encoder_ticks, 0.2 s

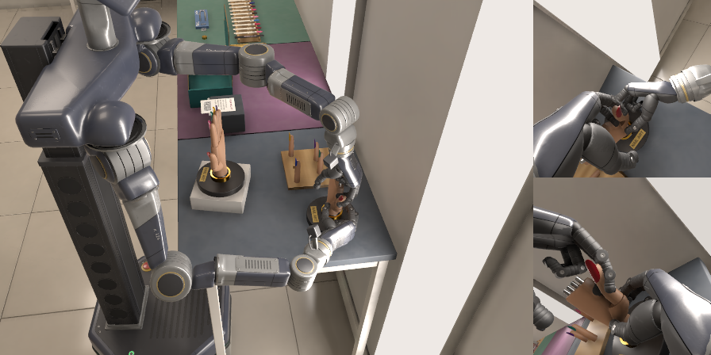R joints 49 32 -60 62 121 -53 -12, 573 -105 83, -3 100 -6, 100 3 0, 26, tips 15 27 125, 24 67 126, 6 69 125, -10 41 66, -21 39 59. L joints -21 92 -87 29 83 -87 31, 547 -123 156, -45 19 -87, -83 26 49, 53, tips 15 -13 124, 27 -86 126, 3 -77 124, -10 -40 66, -21 -39 60. Torso joints 552. Base. Camera 370 -1003 1046, 2 73 -69, 100 -2 0
2605,2414,1362,2756,3430,1449,1916,26,15,27,125,24,67,126,6,69,125,-10,41,66,-21,39,59,1814,3090,1053,2374,2988,1060,2395,53,15,-13,124,27,-86,126,3,-77,124,-10,-40,66,-21,-39,60,552,0,0,2048

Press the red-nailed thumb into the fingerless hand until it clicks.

2604,2414,1363,2755,3430,1449,1916,9,17,42,120,23,54,123,6,60,122,-10,41,64,-21,39,57,1816,3086,1056,2370,2991,1067,2388,54,15,-13,124,17,-54,119,24,-111,122,-10,-41,67,-21,-39,60,552,0,0,2048
